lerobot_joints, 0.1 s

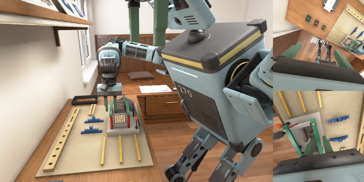R joints 135 47 -108 122 -84 79 -3, 429 -196 115, 0 0 -100, 97 -25 0, 29. L joints 166 38 -96 86 -53 115 -126, 438 229 459, 0 0 -100, 0 -100 0, 110. Torso joints 387. Base. Camera 592 573 478, -34 -88 -34, -93 37 -2
{"right_j1.pos": 134.6, "right_j2.pos": 46.6, "right_j3.pos": -108.3, "right_j4.pos": 121.6, "right_j5.pos": -84.0, "right_j6.pos": 78.9, "right_j7.pos": -2.9, "right_grip.pos": 26, "left_j1.pos": 166.0, "left_j2.pos": 38.3, "left_j3.pos": -96.5, "left_j4.pos": 85.9, "left_j5.pos": -52.6, "left_j6.pos": 114.6, "left_j7.pos": -126.1, "left_grip.pos": 100, "t1.pos": 387.3, "forward.pos": 0.0, "left.pos": 0.0, "turn_left.pos": 0.0}

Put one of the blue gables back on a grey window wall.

{"right_j1.pos": 135.0, "right_j2.pos": 46.7, "right_j3.pos": -108.1, "right_j4.pos": 121.6, "right_j5.pos": -83.5, "right_j6.pos": 79.2, "right_j7.pos": -2.5, "right_grip.pos": 26, "left_j1.pos": 166.0, "left_j2.pos": 38.3, "left_j3.pos": -96.5, "left_j4.pos": 85.9, "left_j5.pos": -52.6, "left_j6.pos": 114.6, "left_j7.pos": -126.1, "left_grip.pos": 100, "t1.pos": 387.3, "forward.pos": -0.1, "left.pos": -0.1, "turn_left.pos": 0.0}
